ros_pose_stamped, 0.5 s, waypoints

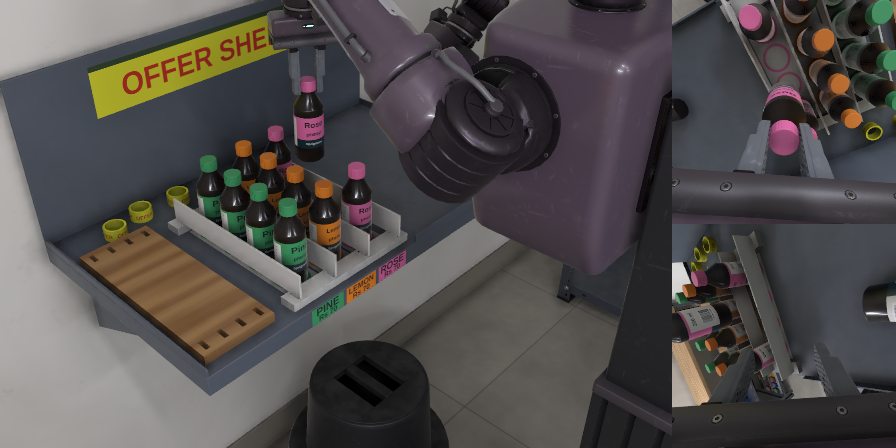R 471 -203 176, 18 65 -74, -22 -71 -67, 58. L 536 1 244, 0 0 -100, 51 86 0, 26. Base. Camera -314 784 743, 59 -58 -56, -71 -70 -2
right_pose: {position: {x: 0.4705, y: -0.2026, z: 0.1760}, orientation: {x: -0.923, y: 0.136, z: -0.044, w: 0.358}}
right_gripper: {position: 0.0577}
left_pose: {position: {x: 0.5359, y: 0.0008, z: 0.2438}, orientation: {x: 0.264, y: 0.965, z: 0.002, w: 0.001}}
left_gripper: {position: 0.0261}
base: {forward: 0.0000, left: 0.0000, turn_left: 0.000}

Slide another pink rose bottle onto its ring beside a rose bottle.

right_pose: {position: {x: 0.4735, y: -0.2641, z: 0.1275}, orientation: {x: -0.845, y: 0.513, z: 0.041, w: 0.146}}
left_pose: {position: {x: 0.5455, y: 0.0099, z: 0.1518}, orientation: {x: 0.080, y: 0.997, z: -0.001, w: 0.002}}
left_gripper: {position: 0.0162}
base: {forward: 0.0001, left: -0.0002, turn_left: 0.000}
